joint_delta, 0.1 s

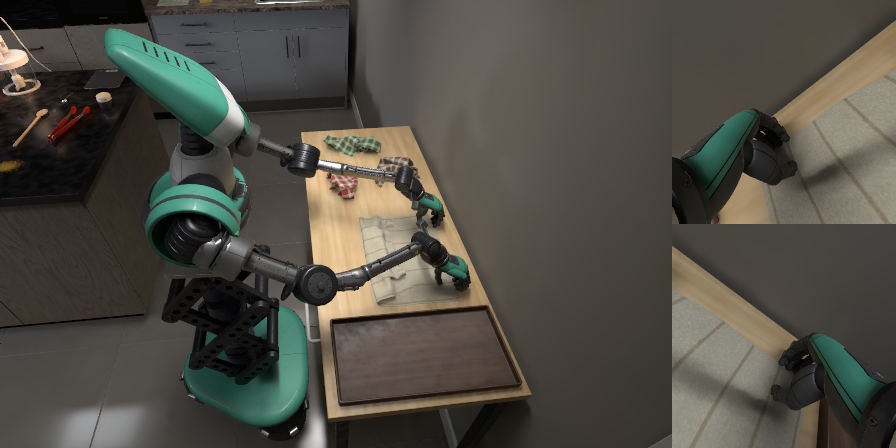R joints 59 14 -50 51 28 -57 31, 685 -133 875, 0 0 -100, 100 -1 0, 32, tips 15 24 124, 21 71 125, 4 70 125, -13 71 122, -28 73 109. L joints 57 7 -39 48 20 -57 26, 688 114 875, 0 0 -100, -100 1 0, 32, tips 15 -24 124, 21 -71 125, 4 -70 125, -12 -71 121, -28 -73 109. Torso joints 318. Base. Camera 268 -848 1863, 7 71 -70, 99 -10 0

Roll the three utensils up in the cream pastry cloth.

R501496499491502502497500t500500500i500501500m500500500r500498500l500498500 L499498499495499506500501t500500500i500501500m500500501r500500500l500500500 B500500500
